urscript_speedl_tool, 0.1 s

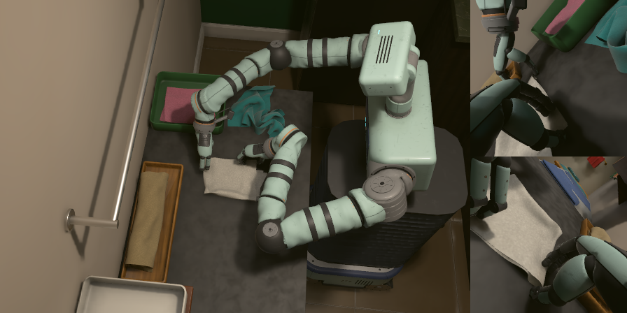R -68 1457 747, -4 100 -5, -8 -6 -100, 32, tips 12 17 104, 18 62 106, 4 62 105. L 75 1458 748, -5 100 1, 99 5 -9, 31, tips 12 -18 104, 18 -61 106, 3 -62 105. Base. Camera 1471, 1 89 46, 100 -2 0

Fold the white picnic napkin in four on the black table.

speedl(in_tool([0.003, 0.001, -0.005, -0.24, 0.00, 0.01]), a=5) # right
rq_move(152) # right
set_thumb([0.000, 0.000, 0.000]) # right
set_index([0.000, 0.000, 0.000]) # right
set_middle([0.000, 0.000, 0.000]) # right
speedl(in_tool([0.001, -0.003, -0.002, 0.25, -0.01, 0.01]), a=5) # left
rq_move(151) # left
set_thumb([0.000, 0.000, 0.000]) # left
set_index([0.000, 0.000, 0.000]) # left
set_middle([0.000, 0.000, 0.000]) # left
set_base([0.000, 0.000, 0.00])
